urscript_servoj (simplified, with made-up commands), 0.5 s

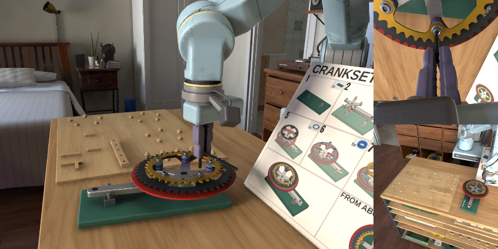R joints -42 53 -32 81 13 65 61, 614 244 956, 0 -1 -100, -97 -24 0, 4. Torso joints 580. Base. Camera 822 714 1156, -34 -89 -29, -93 35 1
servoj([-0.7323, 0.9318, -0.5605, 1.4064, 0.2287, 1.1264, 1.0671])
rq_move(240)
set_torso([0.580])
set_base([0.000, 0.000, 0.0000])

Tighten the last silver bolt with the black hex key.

servoj([-0.5825, 0.8593, -0.2775, 1.4457, -0.0050, 1.0125, 0.2846])
rq_move(255)
set_base([0.000, 0.000, 0.0001])
